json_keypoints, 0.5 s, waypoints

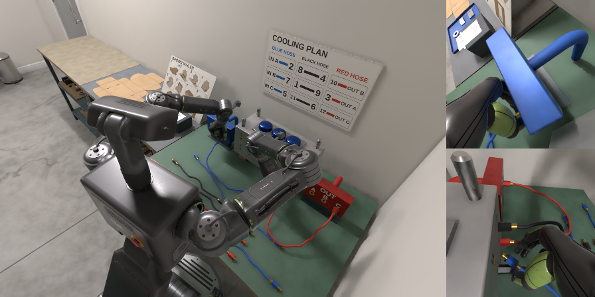R 522 -226 99, 44 -8 -89, -53 -83 -19, 27, tips 15 26 124, 24 68 126, 6 68 125, -10 40 66, -21 39 60. L 603 119 88, 0 -35 -94, -17 -93 34, 9, tips 14 -35 124, 24 -61 125, 6 -58 125, -10 -43 56, -22 -42 51. Base. Camera -177 -389 922, 60 39 -70, 56 -83 2
{"right": {"points": [469.1, -216.7, 205.8, 534.4, -206.4, 103.0, 509.6, -245.1, 94.0], "thumb": [14.8, 25.8, 124.2], "index": [23.8, 67.5, 125.7], "middle": [6.3, 67.8, 125.1], "ring": [-9.6, 40.3, 66.1], "little": [-21.4, 39.1, 59.8]}, "left": {"points": [603.2, 160.2, 201.0, 600.6, 105.0, 93.4, 605.5, 132.2, 83.4], "thumb": [14.1, -35.2, 123.6], "index": [24.5, -61.1, 124.8], "middle": [5.6, -57.9, 125.2], "ring": [-10.1, -43.0, 55.7], "little": [-21.9, -42.1, 50.9]}, "base": [0.0, 0.0, 0.000]}

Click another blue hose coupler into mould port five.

{"right": {"points": [474.2, -217.0, 195.3, 539.6, -206.6, 92.5, 514.8, -245.4, 83.5], "index": [23.9, 67.0, 125.4], "middle": [6.3, 67.9, 125.1], "ring": [-9.7, 40.3, 65.6], "little": [-21.0, 39.2, 60.0]}, "left": {"points": [603.5, 160.6, 201.3, 601.7, 109.8, 92.1, 605.0, 128.3, 85.3], "thumb": [18.9, -61.6, 111.6], "index": [21.7, -48.1, 120.4], "middle": [5.1, -43.9, 118.1], "ring": [-10.4, -42.5, 55.9], "little": [-21.5, -42.1, 50.9]}, "base": [0.2, 0.0, 0.000]}
